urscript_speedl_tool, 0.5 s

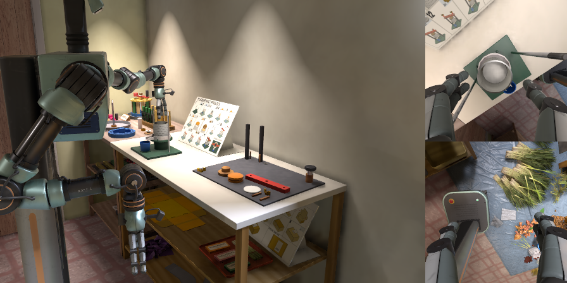R -214 601 925, 2 100 -6, 26 -6 -96, 126, tips 0 -75 146, 12 74 147, -12 74 147. L -281 396 1979, 6 100 -5, -8 -4 -100, 96, tips 0 57 147, 12 -56 148, -12 -56 148. Base. Camera 1426, 0 27 96, 100 -1 0

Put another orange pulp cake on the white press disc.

speedl(in_tool([0.000, 0.000, 0.000, 0.00, 0.00, 0.00]), a=5) # right
rq_move(0) # right
set_thumb([0.000, 0.000, 0.000]) # right
set_index([0.000, 0.000, 0.000]) # right
set_middle([0.000, 0.000, 0.000]) # right
speedl(in_tool([0.000, 0.000, 0.000, 0.00, 0.00, 0.00]), a=5) # left
rq_move(0) # left
set_thumb([0.000, 0.019, -0.004]) # left
set_index([0.000, -0.018, -0.003]) # left
set_middle([0.000, -0.018, -0.003]) # left
set_base([0.000, 0.000, 0.000])
